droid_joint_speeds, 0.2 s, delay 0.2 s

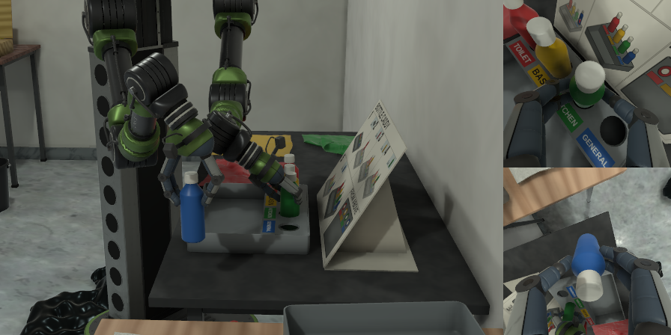R joints 29 39 94 33 -104 142, 623 -452 193, 0 0 -100, -90 -43 -1, 37, tips 0 -27 145, 12 26 146, -12 28 146. L joints -49 46 53 -55 -89 -156, 586 -121 93, 6 67 -74, 100 -8 0, 38, tips 0 27 145, 12 -29 147, -12 -27 146. Torso joints 538. Base. Camera 1525 -1256 654, -65 69 -32, 73 68 0

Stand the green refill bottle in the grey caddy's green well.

[0.00, 0.00, 0.00, 0.00, 0.00, 0.00, 0.82, 0.000, 0.000, 0.000, 0.000, 0.000, 0.000, 0.000, 0.000, 0.000, 0.00, 0.01, -0.03, 0.00, 0.01, 0.02, 0.74, 0.000, 0.076, 0.020, 0.000, -0.063, 0.015, 0.000, -0.059, 0.019, 0.000, 0.000, 0.000, 0.00]
